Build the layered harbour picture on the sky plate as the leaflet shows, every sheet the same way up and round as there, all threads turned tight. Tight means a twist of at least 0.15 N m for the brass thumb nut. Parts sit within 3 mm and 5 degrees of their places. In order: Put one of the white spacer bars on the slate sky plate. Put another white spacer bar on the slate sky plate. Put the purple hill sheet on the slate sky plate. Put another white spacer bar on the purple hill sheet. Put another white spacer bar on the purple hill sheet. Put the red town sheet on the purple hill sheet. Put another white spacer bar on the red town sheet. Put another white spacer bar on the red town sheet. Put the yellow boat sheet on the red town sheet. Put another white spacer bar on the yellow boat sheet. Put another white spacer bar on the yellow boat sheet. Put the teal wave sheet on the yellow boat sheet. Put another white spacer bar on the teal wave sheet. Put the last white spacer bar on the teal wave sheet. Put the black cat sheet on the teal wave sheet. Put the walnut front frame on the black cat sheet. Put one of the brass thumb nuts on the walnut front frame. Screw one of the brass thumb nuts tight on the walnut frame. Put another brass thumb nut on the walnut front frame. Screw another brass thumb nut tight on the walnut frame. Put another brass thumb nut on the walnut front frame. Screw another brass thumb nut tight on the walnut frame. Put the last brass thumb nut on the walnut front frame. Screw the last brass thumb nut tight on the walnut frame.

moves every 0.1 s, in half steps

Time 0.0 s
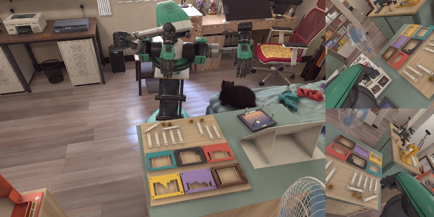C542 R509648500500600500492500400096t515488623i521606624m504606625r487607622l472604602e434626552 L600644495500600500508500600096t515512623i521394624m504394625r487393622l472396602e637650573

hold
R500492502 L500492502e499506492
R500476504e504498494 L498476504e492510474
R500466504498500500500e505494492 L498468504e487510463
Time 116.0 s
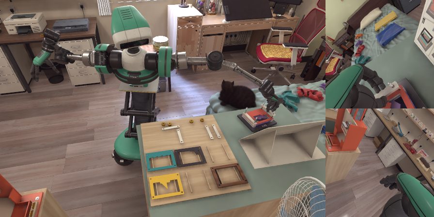C542 R335654497500600500429500430096t515488623i521606624m504606625r487607622l472604602e325662572 L666712487500600502407500464012t514466624i523439625m506439625r490458556l478458551e579652534

L500536500
L500518500
L500506500
hold
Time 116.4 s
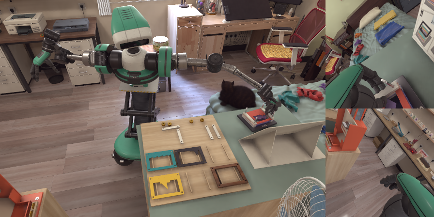C542 R335654497500600500429500430096t515488623i521606624m504606625r487607622l472604602e325662572 L666717488500600502407501464012t514466624i523440625m506439625r490458556l478458551e579655534

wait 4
Lt500495498i500502499m500502499
Lt500501500i500501500m500501500
L500500500i500499500m500499500
Lt500501500i500498500m500498500
Lt500502500i500497500m500497500
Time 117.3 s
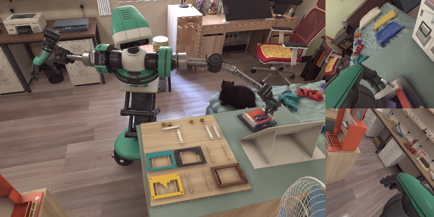C542 R335654497500600500429500430096t515488623i521606624m504606625r487607622l472604602e325662572 L666717488500600502407501464015t514468624i523438625m506438625r490458556l478458551e579655534

Lt500503500i500497500m500497500
Lt500504500m500497500
hold
hold
Lt501500500
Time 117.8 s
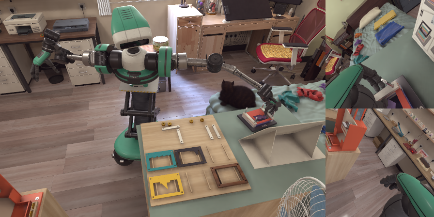C542 R335654497500600500429500430096t515488623i521606624m504606625r487607622l472604602e325662572 L666717488500600502407501464022t514472624i523435625m506434625r490458556l478458551e579655534

Lt501500500r500500503l500501503
L500498500i500499500r500501504
L500490500t500501500r500503504l501502506
L500480500m500499500r500501505l500501503
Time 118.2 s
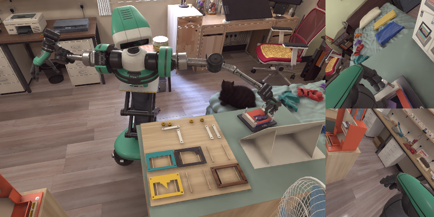C542 R335654497500600500429500430096t515488623i521606624m504606625r487607622l472604602e325662572 L666716487500600502407501464023t515472624i523435625m506434625r490460560l478460555e579654534

L500458500l500500503
L500434500r500500504l500500502
L489410493500504500500r500500502
L469400482500510500500r500500502l501500501
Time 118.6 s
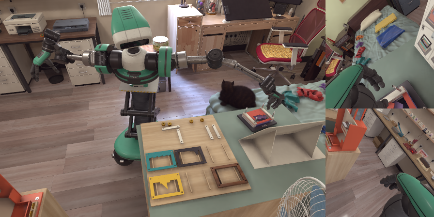C542 R335654497500600500429500430096t515488623i521606624m504606625r487607622l472604602e325662572 L665701486500600502406501466024t515473624i523434625m506433625r490460565l478460558e578648534

L441412466498518500500l501500501e486420531
L416444454498526500500r500500501e485426537
L400478443498530502500e483442537
L393498438498532502500l500501501
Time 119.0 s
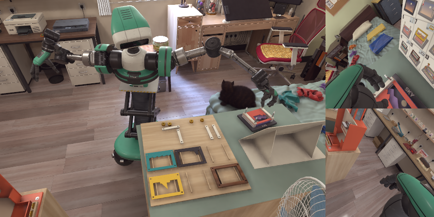C542 R334654497500600500429500430096t515488623i521606624m504606625r487607622l472604602e325662572 L650691478501600501402501481024t515473624i523434625m506433625r490460566l479460559e575633542

L393508436498534502500
L393512436498534502500
L399514439500532502500
L410516446500528502500
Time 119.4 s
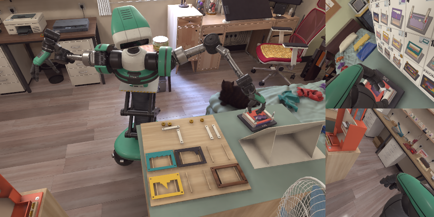C542 R335654497500600500429500430096t515488623i521606624m504606625r487607622l472604602e325662572 L626694463501600501400500507024t515473624i523434625m506433625r490460566l478461559e573628545

L431514459500522500500
L454510471498514500500
L477504484498508502500
L492502495
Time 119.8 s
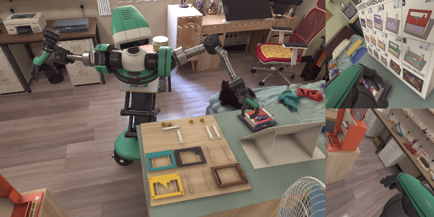C542 R335654497500600500429500430096t515488623i521606624m504606625r487607622l472604602e325662572 L618696458500600500401500516024t515473624i523434625m506433625r490460566l478461559e573629544

L498500498
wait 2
Lt500501501i500497501m500501500
Lt500509502i499488503m500507496
Lt500523502i497475502m499519478
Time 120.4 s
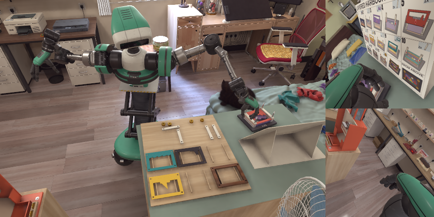C542 R335654497500600500429500430096t515488623i521606624m504606625r487607622l472604602e325662572 L617696458500600500401500516025t515474625i523433626m506434625r490460566l478461559e573629544

Lt501532500i495469499m499520462
Lt500530497i493473496m500512460
Lm501504473
Lt500508498
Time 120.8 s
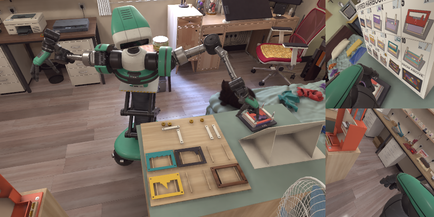C542 R335654497500600500429500430096t515488623i521606624m504606625r487607622l472604602e325662572 L617696458500600500401500516069t515509624i516396624m505455579r490460566l478461559e573629544

Lm501501495
hold
hold
Le508518505
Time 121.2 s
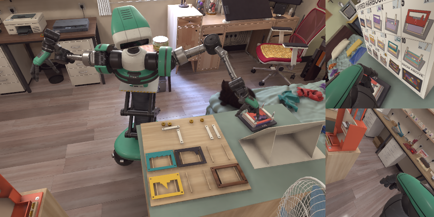C542 R335654497500600500429500430096t515488623i521606624m504606625r487607622l472604602e325662572 L617696458500600500401500516071t515512623i515395624m506456575r490460566l478461559e573629544

Le515534511
Le517540511
L500500500e515538509
L492500497502502500500t500490501i500505501e512538505
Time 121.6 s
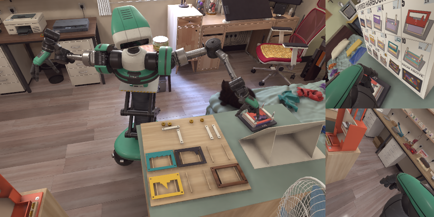C542 R335654497500600500429500430096t515488623i521606624m504606625r487607622l472604602e325662572 L617696458500600500401500516071t515512623i515395624m506456575r490460566l478461559e576636546

L481504489502506500500t500485501i500511501e510532497
L460508475502512500500t500486499i500511501
L437510460502520500500t500489493i500512495
L414514448504526500500t500489487i500513488
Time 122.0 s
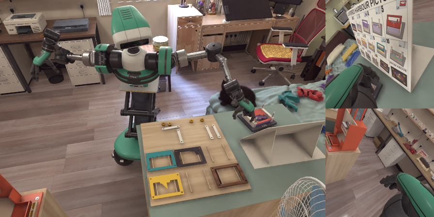C542 R335654497500600500429500430096t515488623i521606624m504606625r487607622l472604602e325662572 L608698452500600502404499527044t515493620i515412623m506456575r490460566l478461559e578642544

L397518437504532502500t501490486i501513485
L389520430506534502500t500491498i500508498m500500499r500500499l500500499
L385522430506536504500t500499498i500499498m499500500r500500501l501500500
L387522430504536504500t498500496i500500495
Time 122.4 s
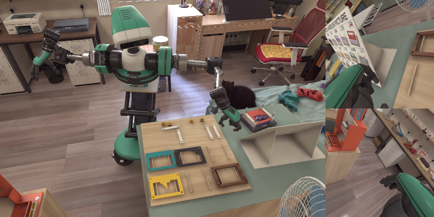C542 R335654497500600500429500430096t515488623i521606624m504606625r487607622l472604602e325662572 L585702438499600506413496549031t515484613i516420614m506456574r490460566l479461559e579659533

L387520430504536504500t500501494r500500501
L383518428504536504500i500501496
L381520428504536504500t501500499m501500500
L383520428504534504500
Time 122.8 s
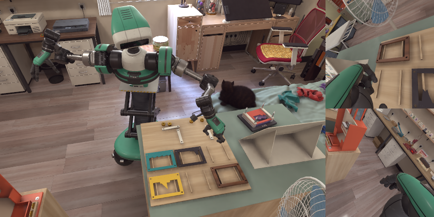C542 R335654497500600500429500430096t515488623i521606624m504606625r487607622l472604602e325662572 L561706423498599510429492569031t515485608i516421608m506456574r490460566l479461559e570680516

L385520430504534504500
L385518430502536504500
L385520430502536506500e437514432
L387520432504534506500
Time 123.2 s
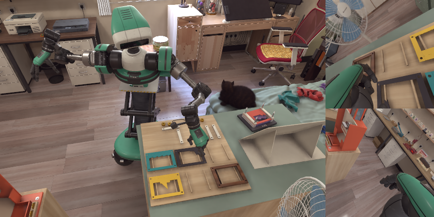C542 R335654497500600500429500430096t515488623i521606624m504606625r487607622l472604602e325662572 L537711409498599515448486585031t516485608i516421608m506456574r490460566l479461559e557686500

L387520432504534506500
L387520430503534508500
L387520430503534508500
L395520437501532508500
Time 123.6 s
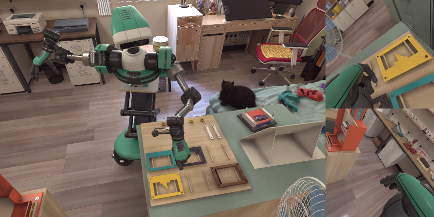C542 R335654497500600500429500430096t515488623i521606624m504606625r487607622l472604602e325662572 L516715396497598519469481593031t516485608i516421608m506456574r490460566l479461559e539685486

L412520446500526506500
L439524462500518504500
L468528480500510502500
L493526492
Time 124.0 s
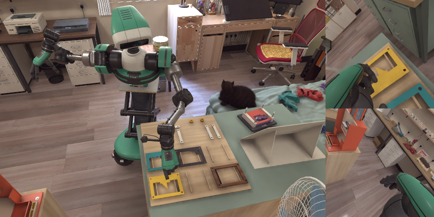C542 R334654497500600500429500430096t515488623i521606624m504606625r487607622l472604602e325662572 L502720388497598521484479596031t516485608i516421608m506456574r490460566l479461559e527683480

L502514498498500502500
hold
hold
L504506502
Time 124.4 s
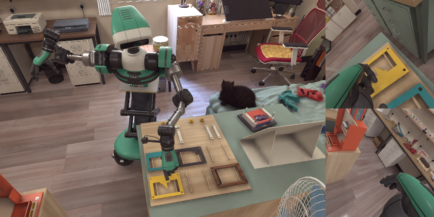C542 R335654497500600500429500430096t515488623i521606624m504606625r487607622l472604602e325662572 L502721387497598520484480597031t516485608i516421608m506456574r490460566l479461559e527683480

L508512501
L510520503
L510522503
L506520502
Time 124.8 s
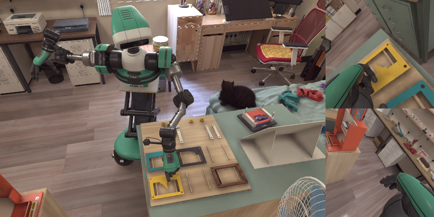C542 R335654497500600500429500430096t515488623i521606624m504606625r487607622l472604602e325662572 L504725388497598520483480597031t516485608i516421608m506456574r490460566l479461559e528685481

L502514500
hold
hold
hold
L500506500
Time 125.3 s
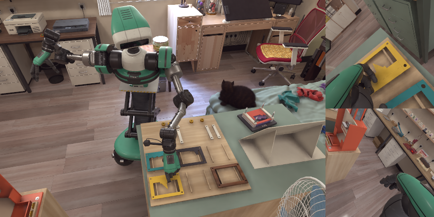C542 R335654497500600500429500430096t515488623i521606624m504606625r487607622l472604602e325662572 L504727388497598520483480597031t516485608i516421608m506456574r490460566l479461559e528686482

L500508500
L500508496
L501506492
L503506488
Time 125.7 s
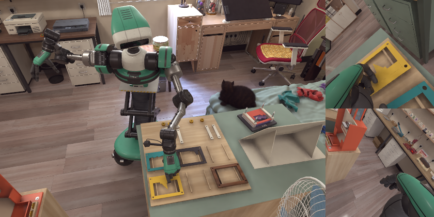C542 R335654497500600500429500430096t515488623i521606624m504606625r487607622l472604602e325662572 L504727387497598519483480597030t516485608i516424607m506456574r490460566l479461559e527686481

L503506486i499497502
Li499496502
L502504496
L502496500i499495502
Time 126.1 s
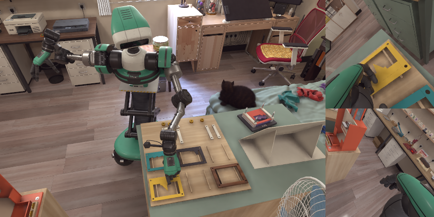C542 R334654497500600500429500430096t515488623i521606624m504606625r487607622l472604602e325662572 L504727385497598519483481597030t516485608i516423607m506456574r490460566l479461559e525684480

L500488498500498500500i499495502
L489484489494498498500i499496502
L476484478486500497500i500499500
L468492470480502495500i500502499
